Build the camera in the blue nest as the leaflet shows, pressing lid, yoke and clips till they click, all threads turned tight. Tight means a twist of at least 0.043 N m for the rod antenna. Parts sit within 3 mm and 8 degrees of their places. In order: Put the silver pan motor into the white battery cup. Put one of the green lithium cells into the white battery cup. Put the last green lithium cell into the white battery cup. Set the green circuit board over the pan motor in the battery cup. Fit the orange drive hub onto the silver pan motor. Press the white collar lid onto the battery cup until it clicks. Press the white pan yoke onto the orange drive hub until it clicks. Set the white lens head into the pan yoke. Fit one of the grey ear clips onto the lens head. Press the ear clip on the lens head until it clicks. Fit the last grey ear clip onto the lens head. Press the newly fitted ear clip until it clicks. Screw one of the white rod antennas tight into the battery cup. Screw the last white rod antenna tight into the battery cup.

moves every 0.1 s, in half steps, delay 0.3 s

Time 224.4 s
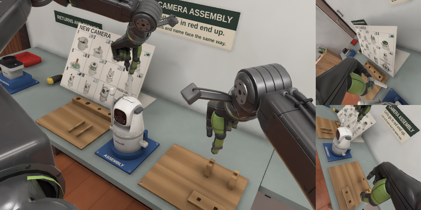C534 R539592358502600500497500600024t515520625i515574626m506544574r490541566l479539559e556559261 L487591436499600499559500420001t515464624i516441625m507455562r490457556l478458551e425529422

L578502438e582518448
L555504429500496500500e566516453
L515510416498492499500e538508468
L479512415499486497500e513496484
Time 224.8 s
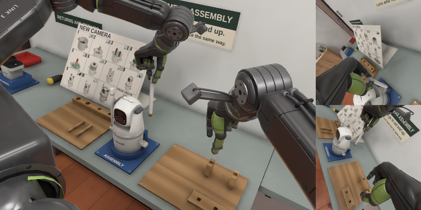C534 R539592357502600500497500600024t515520625i515574626m506544574r490541566l479539559e556559261 L506592423500600500560500420001t515464624i516441625m507455562r490457556l478458551e444528411

L452514424501482498500e499480487
L450516442500476500500e497478486
L461518468500472500500e503492493
L477514487499476502500
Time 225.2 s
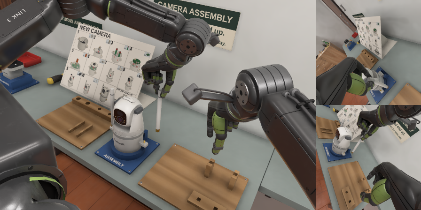C534 R539592357501600500497500600024t515520625i515574626m506544574r490541566l479539559e556559261 L508594405500600499566500425001t515464624i516441625m507455562r490457556l478458551e453529404

L491506496497488501500
hold
hold
L496498500500500500500
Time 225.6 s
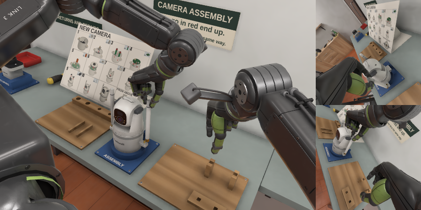C534 R539592357501600500497500600024t515520625i515574626m506544574r490541566l479539559e556558261 L502598399500600500578500438001t515464624i516441625m507455562r490457556l478458551e453527402

L492498503
L487498510
L486498514
L489500511
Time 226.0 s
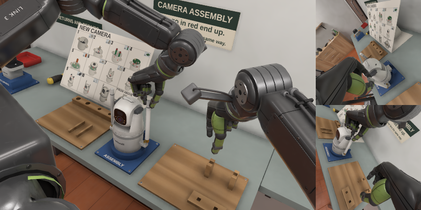C534 R539592357501600500497500600024t515520625i515574626m506544574r490541566l479539559e556559261 L502598399500600499579500438001t515464624i516441625m507455562r490457556l478458551e453527402

L493500506
L495500502
L496502500
L496506500
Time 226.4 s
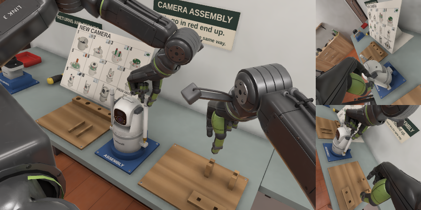C534 R539592358501600500497500600024t515520625i515574626m506544574r490541566l479539559e556558261 L500598401500600499578500438001t515464624i516441625m507455562r490457556l478458551e451527404

L496506500
L496506499
L498506499
L498506499
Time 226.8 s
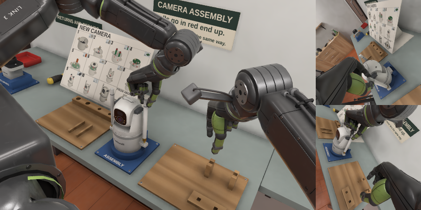C534 R539592357501600500497500600024t515520625i515574626m506544574r490541566l479539559e556559261 L500599401500600499578500438001t515464624i516441625m507455562r490457556l478458551e451527404

hold
L496500500
hold
hold
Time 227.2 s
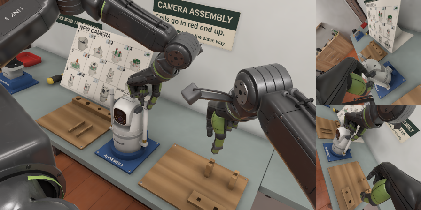C534 R539592357501600500497500600024t515520625i515574626m506544574r490541566l479539559e556559261 L500601401500600499578500438001t515464624i516442625m507455562r490457556l478458551e451528405

hold
L496500500501500498500
L496500499501508498500
L496500499501544498500
L497500501501586498500e468476511
L496498500501606498500
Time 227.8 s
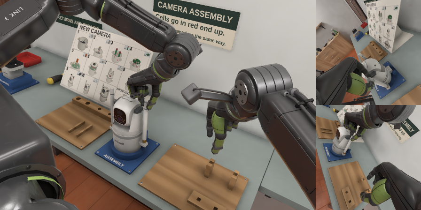C534 R539592357501600500497500600024t515520625i515574626m506544574r490541566l479539559e556558261 L500601401500600499578500438001t515465624i516442625m507455562r490457556l478458551e451528405

L496498500502610501500
L497498501502608501500e434490539
L499498502500608500500
L499498502500608500500e413508552
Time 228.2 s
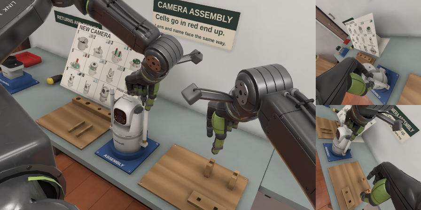C534 R539592357501600500497500600024t515520625i515574626m506544574r490541566l479539559e556559261 L500601401501600500536499407001t516465624i516442625m507455562r490457556l478458551e444524408

L497498501501608498500
L497498501501608498500e406530549
L498498499500604500500
L498498499500592500500e432528527
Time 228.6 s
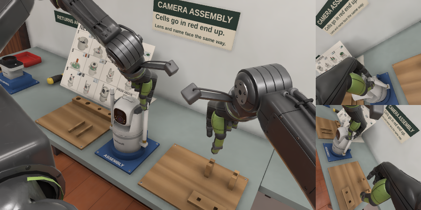C534 R539592358501600500497500600024t515520625i515574626m506544574r490541566l479539559e556559261 L500601401500600500456499410001t516465624i516442625m507455562r490457556l478458551e428523417

L498498499500582500500
L498498499500576500500e466526515
L498498499500572500500
L497498501500568500500e492534516
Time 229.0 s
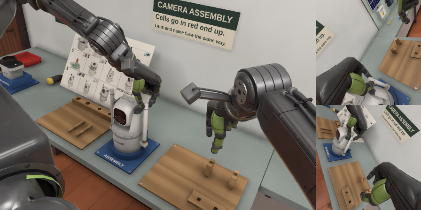C534 R539592358502600500497500600024t515520625i515574626m506544574r490541566l479539559e556559261 L500601401500600500406500465001t516465624i516442625m507455562r490457556l478458551e410530426

L497498501500568500500t500490497i501509497
L498498499500572500500t500493498i501507498
L496500499500578500500t500494499i501505499m500501501r500500501l500500501
L496498499501584498500t500493498i501507498m500501502
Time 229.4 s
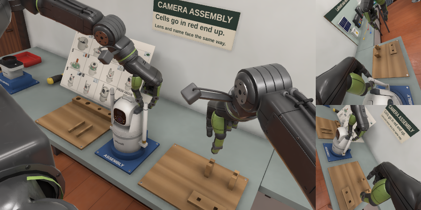C534 R539592358502600500497500600024t515520625i515574626m506544574r490541566l479539559e556559261 L500601401500600500402500518001t516465624i516442625m507455562r490457556l478458551e405536429

L496498499501594498500t500492497i501509497e559542502
L496500499500604500500t500491497i502511496m500499500
L497500497500610500500t500490497i502512496m500499499r500499499e597526482
L497500497500610500500t500488497i502512496
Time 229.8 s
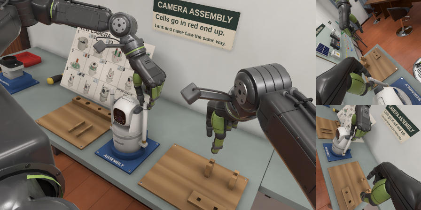C534 R539592358502600500497500600024t515520625i515574626m506544574r490541566l479539559e556559261 L500601401500600500427500568001t516464624i516441626m507455563r490458557l478458551e410548433

L496500499503610499500t500487496i502513496e600510464
L496500500503612499500l500500499
L496498500502610501500e592496450
L496498500502602501500t501488496e573478451
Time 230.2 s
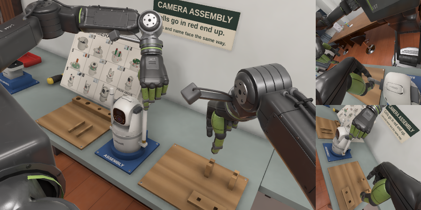C534 R539592358502600500497500600024t515520625i515574626m506544574r490541566l479539559e556559261 L500601401500600499497501600001t516464624i516441625m507455563r490457556l478458551e429554429

L495498502502564501500
hold
L495498502502504501500
hold
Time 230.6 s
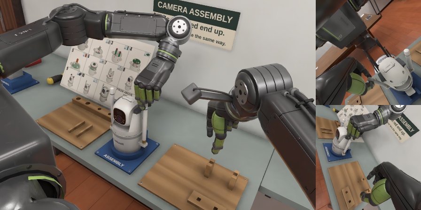C534 R539592357501600500497500600024t515520625i515574626m506544574r490541566l479539559e556559261 L500601401501600499570500572001t515464624i516441626m507455563r490457556l478458551e446553420

L496500499
L496500499t501491497i502510496
Lt500497499i500503499
L494500498499500497500t500501500i500499500
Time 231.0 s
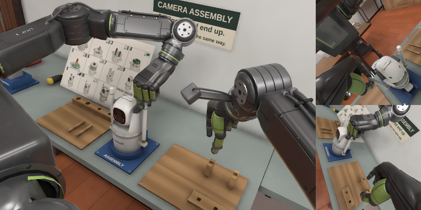C534 R539592358502600500497500600024t515520625i515574626m506544574r490541566l479539559e556559261 L500601401500600500577500564001t516464624i516441626m507455563r490457556l478458551e448552418

Lt500503500i499497500
L494498500500492500500t500505500i499495500e497496501
L496498500500454500500t500506500i499494500m500502503r500502503l501501504e477496515
L498498499500414500500i500496500m500501503r500501503l500501503
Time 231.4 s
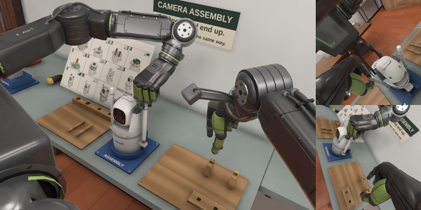C534 R539592357501600500497500600024t515520625i515574626m506544574r490541566l479539559e556559261 L500601401501600500577500564003t515465624i516441626m507455563r490457556l478458551e448552419

L497498501498394499500t500502500i500499500m500501507r500502506l501502506e428502543
L496496500498390499500m500500504r500501503l500501503
L496496500498388499500e404486538
L498498499499390497500m499500502r500500502l500500502
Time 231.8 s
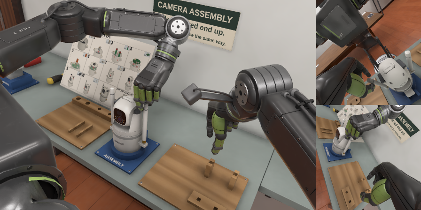C534 R539592357501600500497500600024t515520625i515574626m506544574r490541566l479539559e556559261 L500601401500600500552499585011t515471625i515435626m507456565r490458558l478459553e442552422

L499498497499390497500
L499498497498390499500m500500502e415464508
L498496499498400499500m500500502r500500502l501500502
L498496499501410498500m500500502e452438486
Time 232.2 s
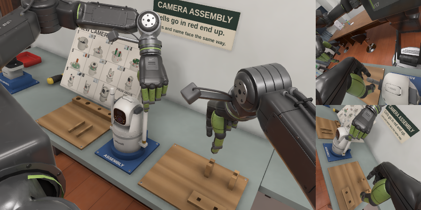C534 R539592358501600500497500600024t515520625i515574626m506544574r490541566l479539559e556559261 L500601401500600500474500596011t515472624i515435626m507456569r490459562l478461556e422549430

L499498497501420498500m500500502r500500502
L499498497499430497500m500500502r500501501e492418465
L499498497498438499500m500500502r500501501e511404450
L499498497500442500500
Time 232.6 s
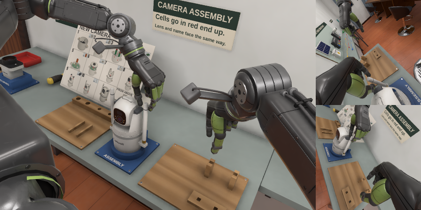C534 R539592358501600500497500600024t515520625i515574626m506544574r490541566l479539559e556559261 L499601401500600500415500553011t515472624i515435626m506457572r490459564l479461559e408539430

L498498499500442500500e531418437
L498498499498442499500e526452456
L498498499498444499500e520488486
L500496500500444500500e519510505
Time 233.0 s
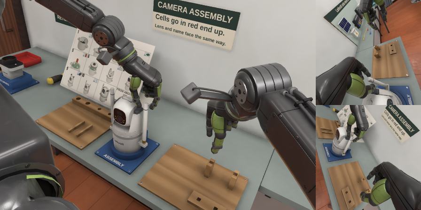C534 R539592358502600500497500600024t515520625i515574626m506544574r490541566l479539559e556558261 L500601401501600500400501508011t515472624i515435626m506457574r490460566l479461559e409519420

L499498504500430500500e528526515
L497498501498408499500e554516499
L498496499499394497500
L498498495500390500500
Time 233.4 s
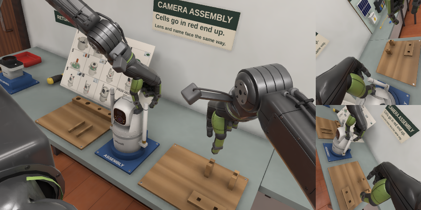C534 R539592357502600500497500600024t515520625i515574626m506544574r490541566l479539559e556559261 L500601401500600500406500467011t515472624i515435626m506457574r490460566l479461559e413514415

L498498495500390500500
L497498497500390500500e586534482
L496498499497390501500e577564506
L495502502496390500500
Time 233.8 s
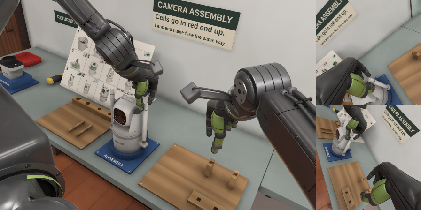C534 R539592358502600500497500600024t515520625i515574626m506544574r490541566l479539559e556559261 L499601401501600499453500412011t515472624i515435626m506457574r490460566l479461559e427515410

L493502502497390501500e563528471
L495500496499390502500
L498498495499420502500
L496498499500464500500
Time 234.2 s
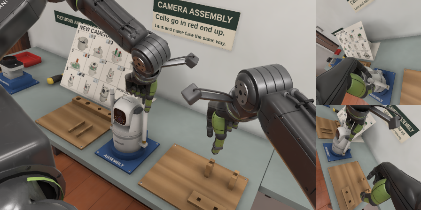C534 R539592358501600500497500600024t515520625i515574626m506544574r490541566l479539559e556559261 L500601401501600500532499405011t515472624i515435626m506457574r490460566l479461559e444523408

hold
L495498502
hold
hold
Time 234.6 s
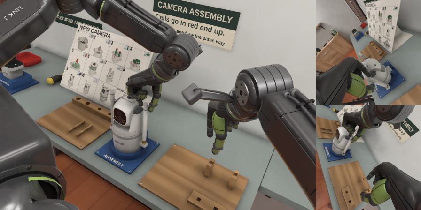C534 R539592357501600500497500600024t515520625i515574626m506544574r490541566l479539559e556559261 L500601400500600500579500438011t515472624i515435626m506457574r490460566l479461559e451527404

hold
hold
L496500500
hold
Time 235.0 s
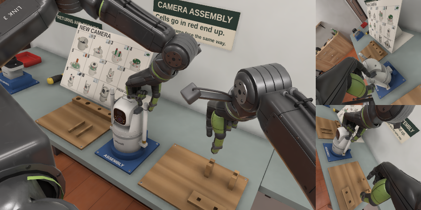C534 R539592358502600500497500600024t515520625i515574626m506544574r490541566l479539559e556559261 L499601401501600500579499438011t515472624i515435626m506457574r490460566l479461559e451527404

hold
hold
L497496501t500495500i501506500
L498496499499500502500
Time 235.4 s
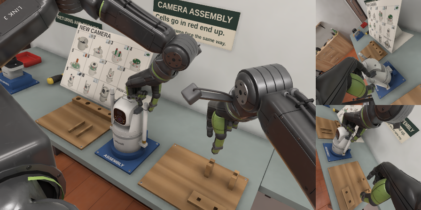C534 R539592357501600500497500600024t515520625i515574626m506544574r490541566l479539559e556559261 L499601401501600500579500438011t515472624i515435626m506457574r490460566l479461559e451527404

Lt500495500i501506500
Lt500495500i500506500
Lt500499500i500506500
Lt500498499i500502499
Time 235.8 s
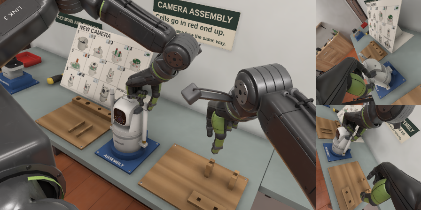C534 R539592357501600500497500600024t515520625i515574626m506544574r490541566l479539559e556559261 L499601401500600500579500438005t515468625i516440626m506457574r490460566l479461559e451527404

Lt500493497i501506497m500500499r500500499l500500499
L497500501498508499500t501487496i502510496m500500497r500500497l500500497
L497498501498546499500t501486495i502513495e486484503
L497496501501586498500t501487496m500500497r500500497l501499497
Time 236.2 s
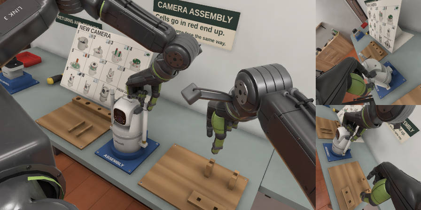C534 R539592357501600500497500600024t515520625i515574626m506544574r490541566l479539559e556559261 L499601401500600500579500438003t515468625i516443626m506457574r490460566l479461559e451527404

L496498500501604498500m500500497r500500497l501499498
L497496501501608498500m500500497l501499498e441482531
L497496501501610498500m500500497r500500497l500500498
L498496499501610498500e422496545
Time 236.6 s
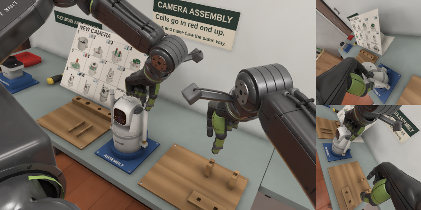C534 R539592357501600500497500600024t515520625i515574626m506544574r490541566l479539559e556558261 L499601401500600499545499411001t515466624i516443625m506457571r490460562l479460556e448524405

L498496499500608500500m500500497r500499497l500500498
L498498499500608500500e411522553
L498498499501606498500
L497496501501604498500m500500497r499499498l500499498e414538544
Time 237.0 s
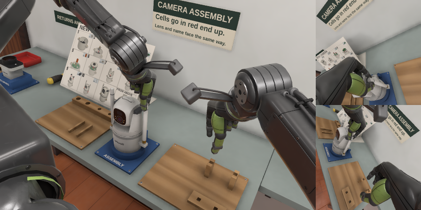C534 R539592358501600500497500600024t515520625i515574626m506544574r490541566l479539559e556559261 L499601401500600499465499406001t515466624i516443625m506456568r490460559l479460554e433521413

L497498501500592500500
L498498499500580500500
L498498499500574500500m500499499r500498499
L498498499500572500500
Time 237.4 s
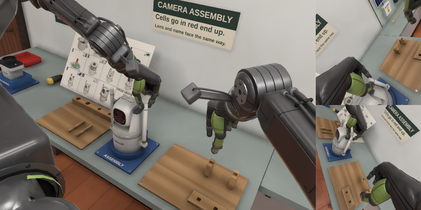C534 R539592358502600500497500600024t515520625i515574626m506544574r490541566l479539559e556559261 L499601401500600500409499458001t515466624i516443625m507456565r490459557l479459552e414527424

L498498499500572500500e489560524
L498498499500572500500e500584528
L496498499500578500500e513600527
L496498499500586500500e534596517
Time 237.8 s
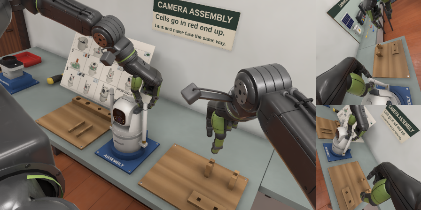C534 R539592358501600500497500600024t515520625i515574626m506544574r490541566l479539559e556559261 L500601401500600500401500512002t515466624i516443625m507455563r490457556l478459551e406535429

L496498500500596500500
L498500499501604498500
L499500497501608498500
L497500497500612500500e598510474
